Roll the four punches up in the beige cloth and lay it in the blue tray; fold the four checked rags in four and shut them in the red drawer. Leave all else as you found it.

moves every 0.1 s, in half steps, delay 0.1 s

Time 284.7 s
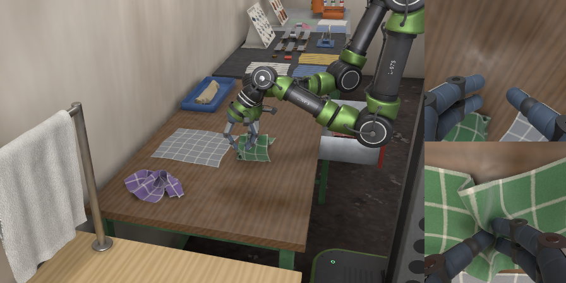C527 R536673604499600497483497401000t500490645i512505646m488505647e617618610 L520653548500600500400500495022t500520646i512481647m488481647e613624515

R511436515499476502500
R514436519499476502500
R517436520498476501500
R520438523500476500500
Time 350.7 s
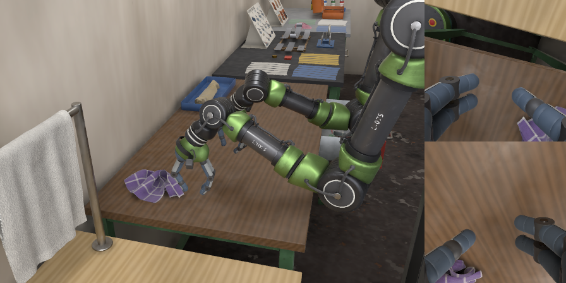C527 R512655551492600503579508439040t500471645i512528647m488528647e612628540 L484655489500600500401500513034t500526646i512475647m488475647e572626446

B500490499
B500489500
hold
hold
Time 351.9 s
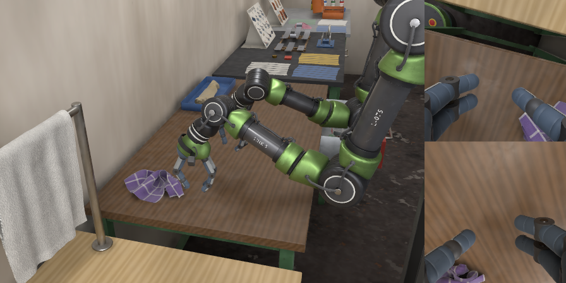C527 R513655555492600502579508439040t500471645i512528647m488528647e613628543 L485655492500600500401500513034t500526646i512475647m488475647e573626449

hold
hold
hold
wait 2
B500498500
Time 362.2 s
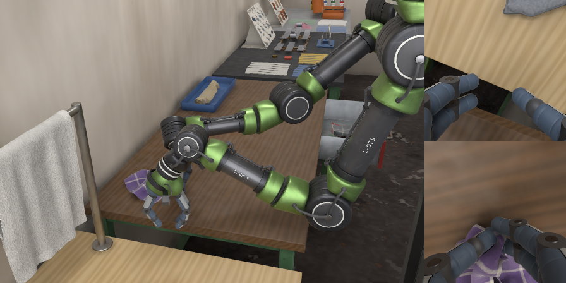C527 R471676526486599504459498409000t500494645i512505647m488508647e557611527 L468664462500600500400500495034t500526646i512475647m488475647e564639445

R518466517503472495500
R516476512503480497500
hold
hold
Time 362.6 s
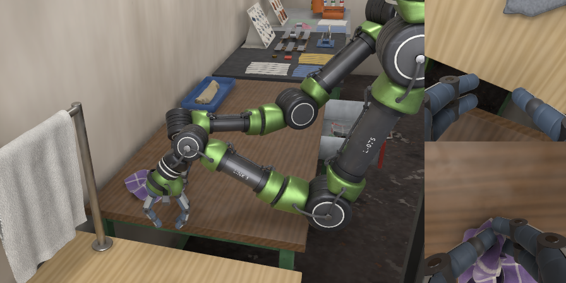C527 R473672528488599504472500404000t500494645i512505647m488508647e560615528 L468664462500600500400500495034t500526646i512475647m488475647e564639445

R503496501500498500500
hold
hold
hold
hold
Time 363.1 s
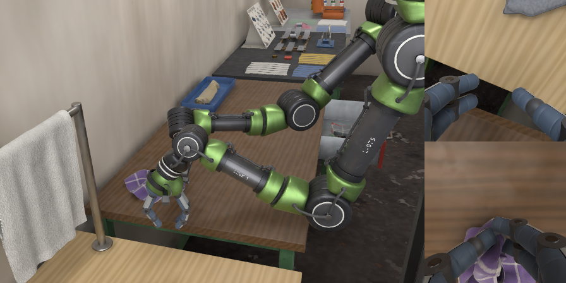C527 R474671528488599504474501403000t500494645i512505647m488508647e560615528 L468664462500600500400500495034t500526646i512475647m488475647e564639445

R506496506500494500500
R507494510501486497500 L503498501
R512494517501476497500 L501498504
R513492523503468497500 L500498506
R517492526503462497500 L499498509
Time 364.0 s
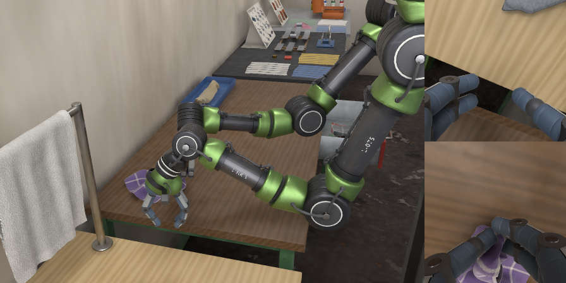C527 R477669534490600503505503400000t500494645i512505647m488508647e568623532 L467664464501600500400501495034t500526646i512475647m488475647e563639446

R517490526503458497500 L493500517500502500500
R516490524503458497500 L491498519
R516490524503458495500 L492498521
R515492527503460495500 L493500523501504502500
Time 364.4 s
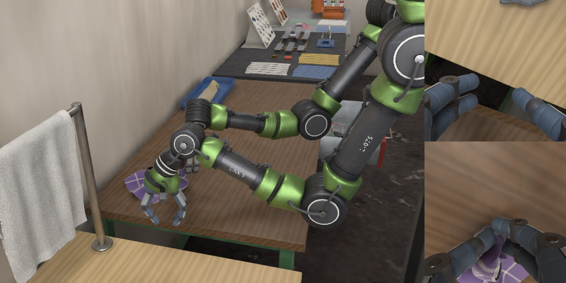C527 R479668537492600502524504403000t500494645i512505647m488507647e571626534 L466664466501600500400501496034t500526646i512475647m488475647e562638447

R515492527503460495500 L491500526501506502500
R514492525501458497500 L492502534500508500500
R516492524501458497500 L491502545500512500500
R516492524501458497500 L491502557500514500500
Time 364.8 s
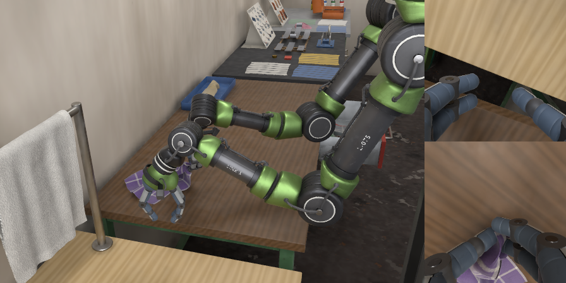C527 R480667541494600502545504411000t500494645i512505647m488507647e575629536 L464664470500600500400500499034t500526646i512475647m488475647e560638448

R516494524501458496500 L492504568500514500500
R513492523501458496500 L491504578501514502500
R513492523499458496500 L490504587501514502500
R513492523499458496500 L491504597501514502500
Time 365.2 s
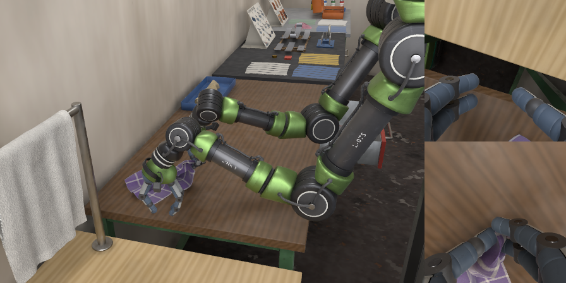C527 R482666544496600501563503423000t500494645i512505647m488507647e579631539 L462665481500600500400500506034t500526646i512475647m488475647e558636451

R513492523499458496500 L491506605500514500500
R515494522501458496500 L489506612500514500500
R513494521501460496500 L490508614500514500500
R512494517499466498500 L490506604500512500500
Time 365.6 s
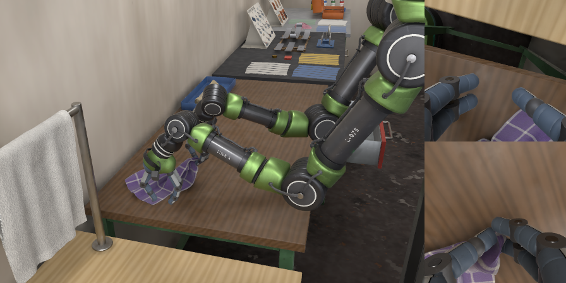C527 R484665548498600500579501439000t500494645i512505647m488507647e582633541 L460666496500600500401500514034t500526646i512475647m488475647e554633457

R511496513499472498500 L493504584501510502500
L496502556
hold
R503498501500496500500
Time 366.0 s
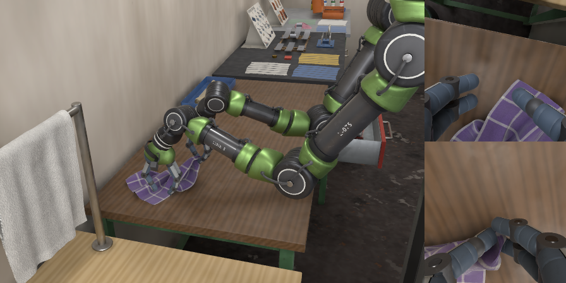C527 R486665550500600500587500450000t500495645i512505647m488507647e584634543 L459667509500600499402500519034t500526646i512475647m488475647e550630463

hold
hold
hold
L492508509500504500500t500499500i500501500
L481518521500510500500t500496499i500503499m500503499
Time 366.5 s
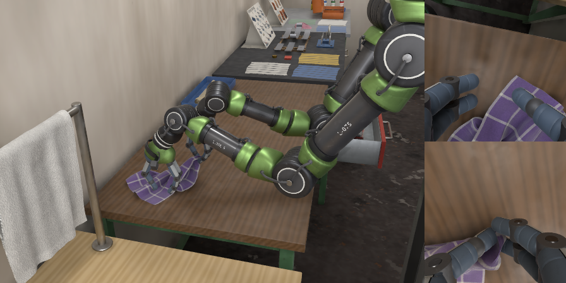C527 R486665550500600500587500451000t500495645i512505647m488507647e584634543 L459667510500600500402500519034t500526646i512475647m488475647e550629464

L467530535500516500500t500498500i500502500m500503500
L458540547500522500500t500495499i500504499m500504499
L458544547500526500500t500500501i500501500m500501500
L464544539500526500500
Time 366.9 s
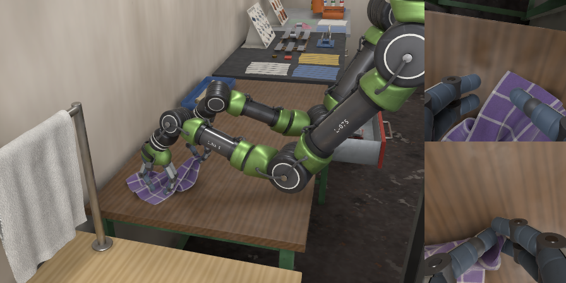C527 R486665550500600500587500451000t500495645i512505647m488507647e584634543 L455671514500600499403500525028t500523645i512477646m488477646e546626466

L477540526503520501500t500502500
L486536517503514501500
L494532508
L497530505
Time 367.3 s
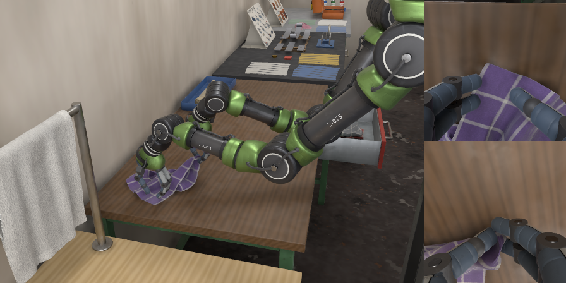C527 R485665550500600500587500451000t500495645i512505647m488507647e584634543 L450678519500600500407500537028t500524645i512478646m488478646e541622469

L499524503500504500500
L501518502
hold
L502504499
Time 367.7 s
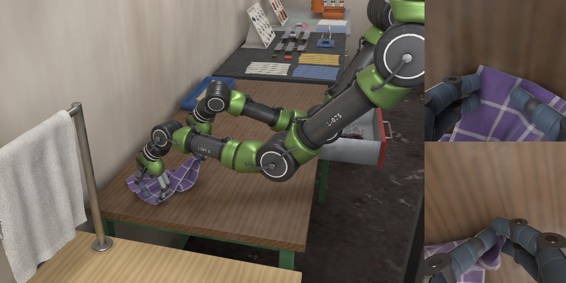C527 R486665550500600500587500451000t500495645i512505647m488507647e584634543 L449682520500600500408500539029t500524645i512478646m488478646e540621470

Lt500500501
Lt500499500i500501500m500501500
Lt500495499i500504499m500504499
Lt500494498i500505499m500505499
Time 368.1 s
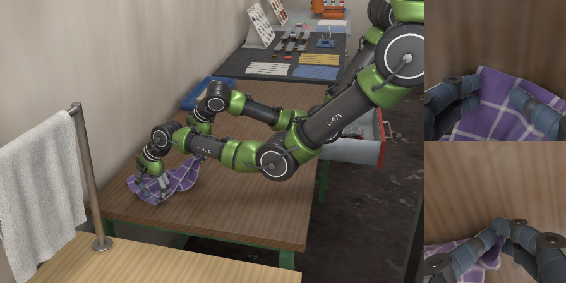C527 R486665550500600500587500451000t500495645i512505647m488507647e584634543 L449682520500600500408500539028t500523645i512478646m488478646e540621470

Lt500495499
Lt500496499i500504499m500504499
Lt500497500i500503500m500503500
Lt500497500i500503500m500503500
Lt500497500i500503500m500503500
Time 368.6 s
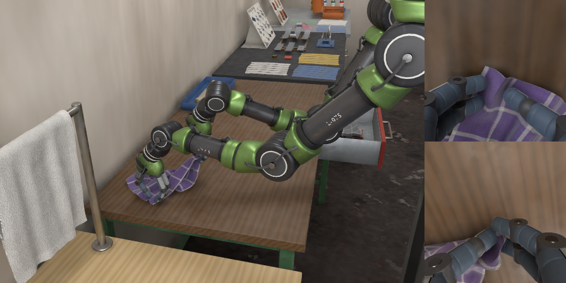C527 R486665550500600500587500451000t500495645i512505647m488507647e584634543 L449682520500600500408500539014t500516643i512485645m488484645e540621470

Li500503500m500503500
Lt500497500i500503500m500503500
hold
Lt500497500i500502500m500502500
Li500503500m500503500
Lt500498500
Lt500498500m500503500
Lt500498500i500502500
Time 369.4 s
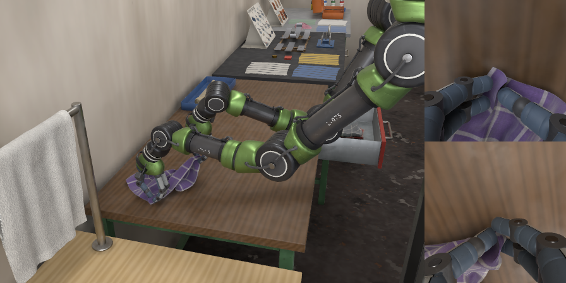C527 R486665550500600500587500451000t500495645i512505647m488507647e584634543 L449683520500600500408500539004t500511643i512490645m488489645e540621470

Lt500498500i500502500m500502500
Lt500494498i500505499m500505499
Lt500491496i500507497m500508497
Lt500491496i500508497m500508497
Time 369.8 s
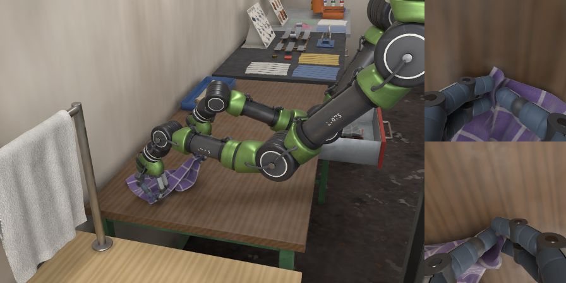C527 R486665550500600500587500451000t500495645i512505647m488507647e584634543 L449683520500600500408500539001t500509643i512492645m488491645e540621470

Lt500491496
hold
Lm500506498
hold
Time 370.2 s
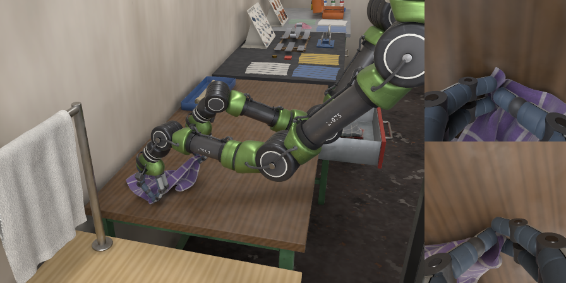C527 R486665550500600500587500451000t500495645i512505647m488507647e584634543 L449683520500600500408500539000t500507642i512493644m488493644e540621470

hold
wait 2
R502498499500498500500 L504492499500498500500
R501496502 L506482498
R499492504500496500500 L510466497501494502500
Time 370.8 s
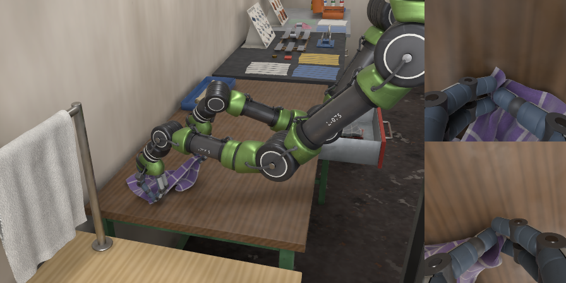C527 R486665550500600500588500452000t500495645i512505647m488507647e584634543 L449682520500600500408501539000t500507642i512493644m488494644e540621470

R498486507500496500500 L513452494501492502500i500507498m500506498
R499480509500494500500 L520442492500490500500
R500476513500494500500 L524434490500490500500
R501468516500492500500 L531428486500490500500i500507497
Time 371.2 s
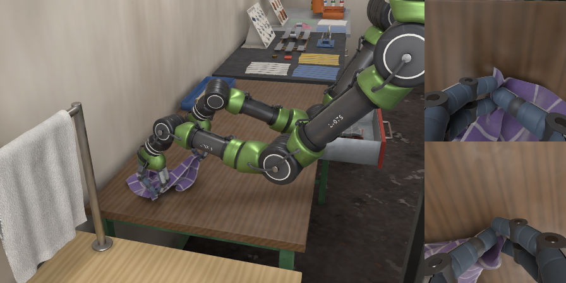C527 R485663551500600500589500454000t500495645i512505647m488507647e583634543 L451676519500600500406500535000t500507642i512494645m488494644e542623469

R502462520500492500500 L538422480500490500500t500491496
R503454522500492500500 L547418475500492500500
R504446526500492500500 L550412472499492498500
R504440526500492500500 L552410471499492498500
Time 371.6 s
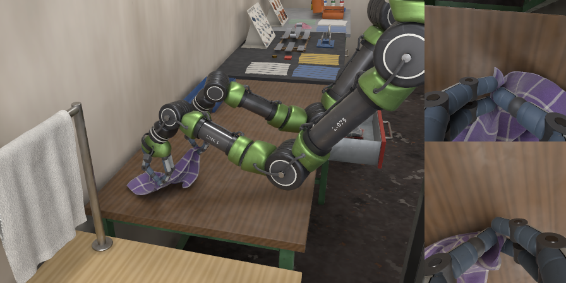C527 R485657554500600500590500457000t500495645i512505647m488507647e582633545 L457664516499600500405499530000t500507643i512494645m488494644e546626467

R505436524500492500500 L550408472499490498500m500506497
R507434521 L546408473
R508430518500494500500 L541408477
R509426516 L537406478
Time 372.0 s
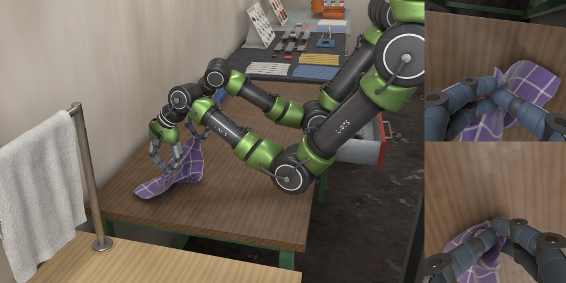C527 R486648558500600500592500461000t500495645i512505647m488507647e579631546 L464650512500600500403500526000t500507643i512494645m488494644e549628466

R509420514500496500500 L533406479
R511416513500496500500 L531404480
R510412512 L528406483
R511420507 L524416484
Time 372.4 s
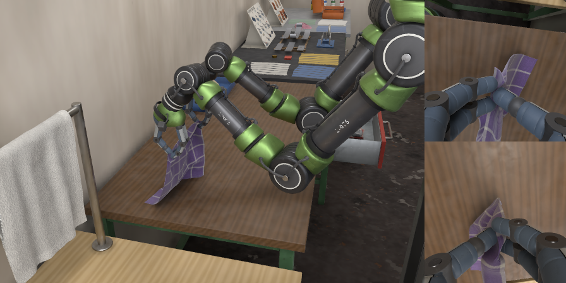C527 R487636560500600500593500463000t500495645i512505647m488507647e575629548 L469636509500600500403500526000t500507643i512494645m488494644e548628466

R510434505500498500500 L519432488
R507456502 L512456492
hold
L505490496
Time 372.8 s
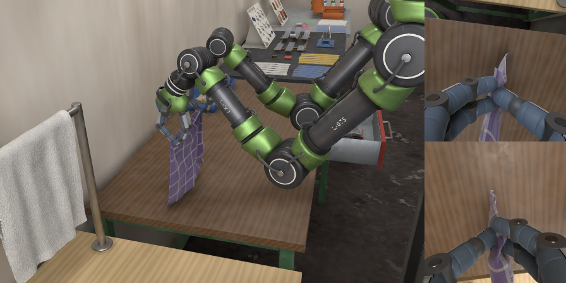C527 R488627561500600500593500464000t500495645i512505647m488507647e571626549 L471627507500600500403500526000t500507643i512494645m488494644e545625468

hold
hold
hold
hold
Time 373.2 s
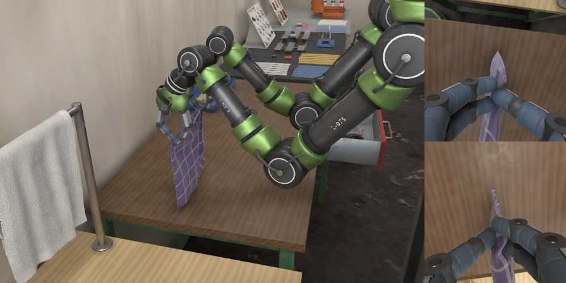C527 R488626561500600500593500464000t500495645i512505647m488507647e570626549 L471626507500600500403500526000t500507643i512494645m488494644e545625468

hold
R502494499 L502496499
R502484499e498484501 L502484499e498484501
R502466499e498466501 L502466499e498466501
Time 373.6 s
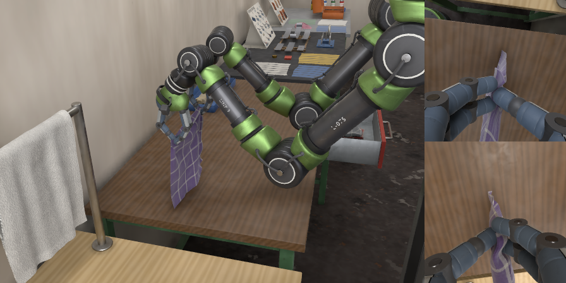C527 R488626561500600500593500464000t500495645i512505647m488507647e570626549 L471626507500600500403500526000t500507643i512494645m488494644e545625468

R504446499e496448501 L502446499e496448501
R504430499e492438500 L502432499e495438504
R504430501e492436500 L504430499e495436504
R503432501e492436502 L502432499e494436502
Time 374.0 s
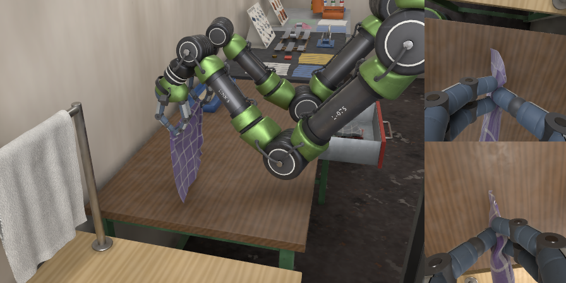C527 R488618561500600500593500464000t500495645i512505647m488507647e570620549 L471618507500600500403500526000t500507643i512494645m488494644e545619468

R503438501e496438501 L502438499e498438501
R502442499e498438501 L502442499e500440500
R502452499e504444499 L501452497e505444496
hold
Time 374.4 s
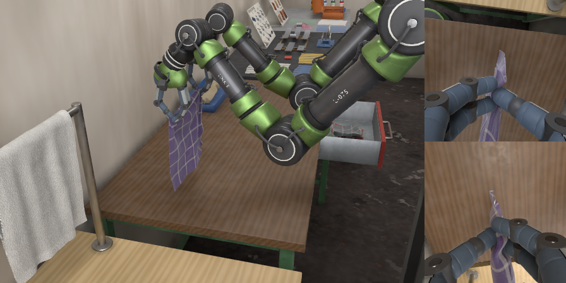C527 R488609561500600500593500464000t500495645i512505647m488507647e570610549 L471609507500600500403500526000t500507643i512494645m488494644e544610469

R504484499
hold
R502496499 L502496499
hold
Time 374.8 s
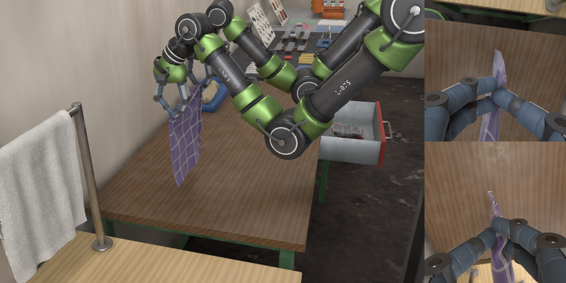C527 R488606561500600500593500464000t500495645i512505647m488507647e570606549 L471606507500600500403500526000t500507643i512494645m488494644e545605468

hold
hold
hold
B500497500
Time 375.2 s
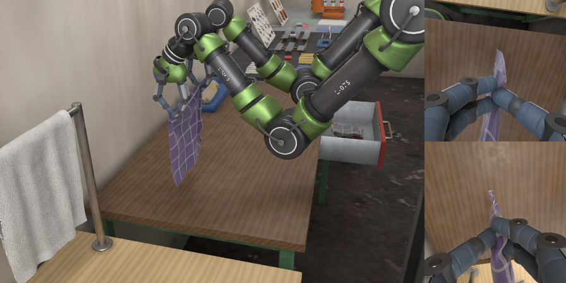C527 R488606561500600500593500464000t500495645i512505647m488507647e570606549 L471606507500600500403500526000t500507643i512494645m488494644e545605468

B499487500
B498473501
B497458501
B496448501
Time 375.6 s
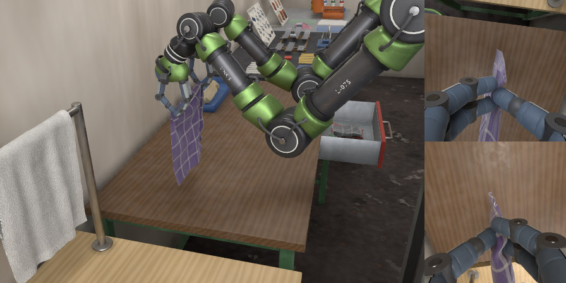C527 R490606568500600500593500464000t500495645i512505647m488507647e574606558 L474606514501600501403500525000t500507643i512494645m488494644e549605477

B496441501
R506498506500500500500 B496440501
R501498496 B496443501
B496451501
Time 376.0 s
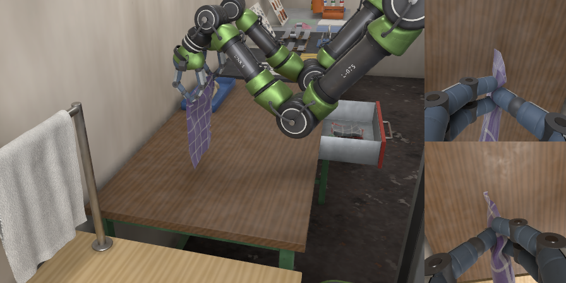C527 R499606590500600499593500464000t500495645i512505647m488507647e580606575 L483606537500600500403500525000t500507643i512494645m488494644e555605494

B497462501
B498476501
B499490500
hold
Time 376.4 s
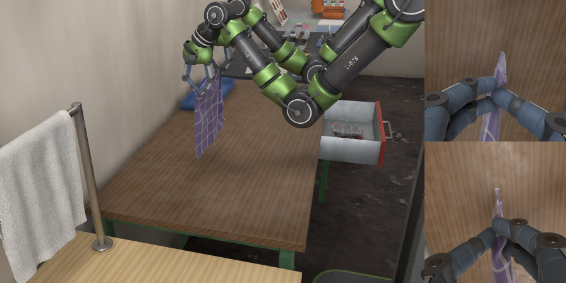C527 R504606603500600500594500465000t500495645i512505647m488507647e586606589 L488606549500600500403500525000t500507643i512494645m488494644e561605509

hold
hold
hold
hold
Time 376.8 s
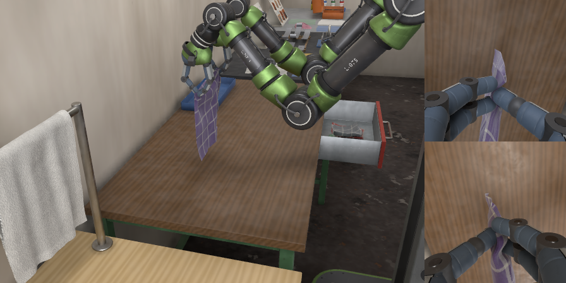C527 R503606601500600500594500465000t500495645i512505647m488507647e586606590 L487606547500600500403500525000t500507643i512494645m488494644e561605509

hold
hold
hold
hold
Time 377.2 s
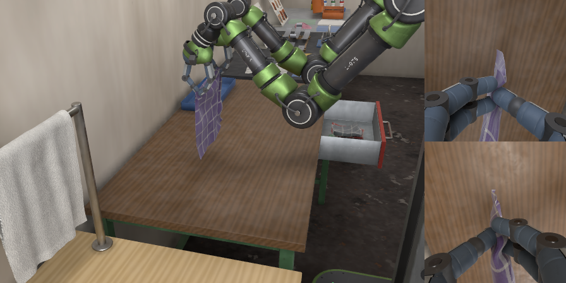C527 R504606602500600500593500464000t500495645i512505647m488507647e586606590 L488606548500600500403500525000t500507643i512494645m488494644e561605509

hold
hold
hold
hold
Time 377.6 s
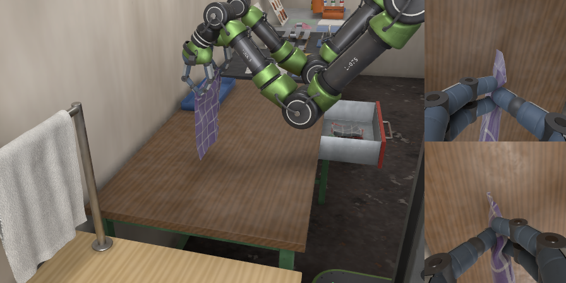C527 R504606602500600500593500465000t500495645i512505647m488507647e586606590 L487606548500600500403500525000t500507643i512494645m488494644e561605509

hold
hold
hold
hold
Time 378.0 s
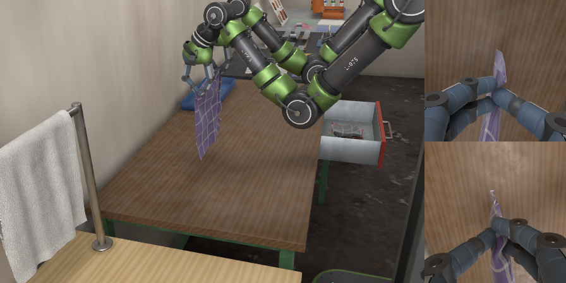C527 R504606602500600500593500464000t500495645i512505647m488507647e586606590 L488606548500600500403500525000t500507643i512494645m488494644e561605509

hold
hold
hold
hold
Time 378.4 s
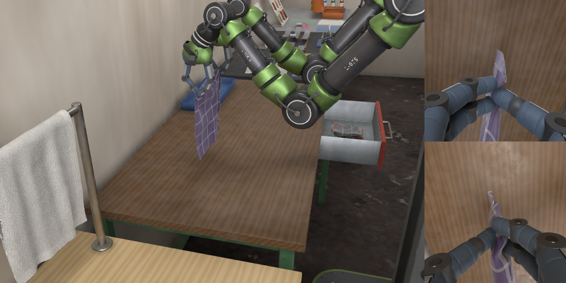C527 R504606602500600500593500464000t500495645i512505647m488507647e586606590 L488606548500600500403500525000t500507643i512494645m488494644e561605509

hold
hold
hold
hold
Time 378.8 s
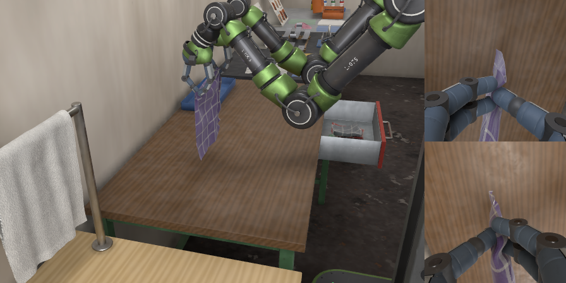C527 R504606602500600500593500464000t500495645i512505647m488507647e586606590 L488606548500600500403500525000t500507643i512494645m488494644e561605509

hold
R520500498 L518500499
R539502497 L539502497
R567506494 L565506495500502500500
R588508494 L588508492
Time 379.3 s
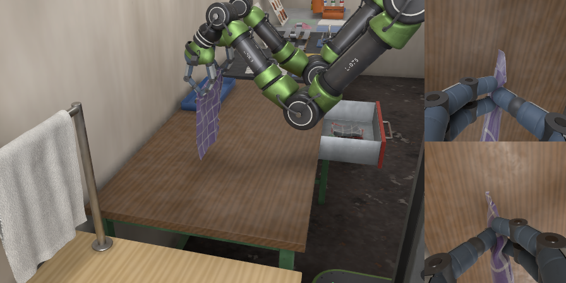C527 R506606602500600500593500464000t500495645i512505647m488507647e587607590 L490606548500600500403500525000t500507643i512494645m488494644e562606509

R602510492 L600510490
R605512489t500511495i500491496m500490496 L605512489500502500500
R603514487t500513493i500490495m500488495 L602514485
R600516484t500515492i500488494m500487494 L600516484500502500500
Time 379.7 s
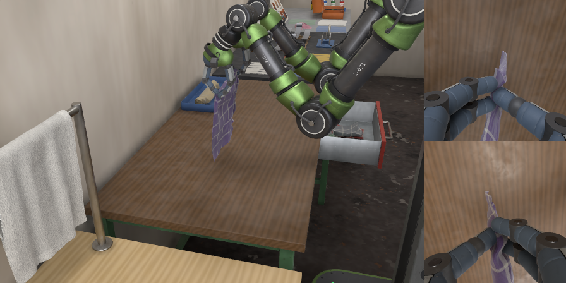C527 R521608600499600500593501464000t500495645i512505647m488507647e597613589 L505608547500600500404500526000t500507643i512494645m488494644e571612507

R595516481t500516491i500487493m500485493 L594518480500502500500
R594518478t500515492i500488494m500486494 L592518478
R593518476t500516492i500487494m500485494 L592520474
R594520473t500510495i500492497m500490496 L592520472
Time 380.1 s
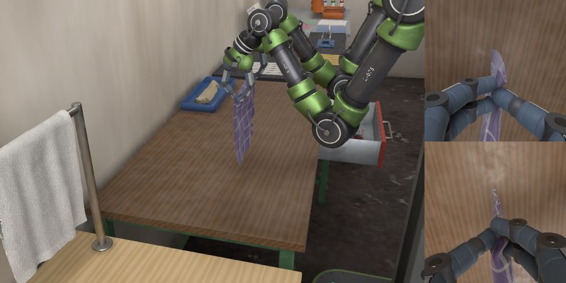C527 R535611598499600500594501465000t500495645i512504646m488507647e609618588 L519611544499600500404499527000t500507643i512494645m488494644e581617502

R592522472t500509496i500493497m500491497 L592522472
R590524472 L588524473
R580526475 L580526475
R571528478m500491496 L571528478
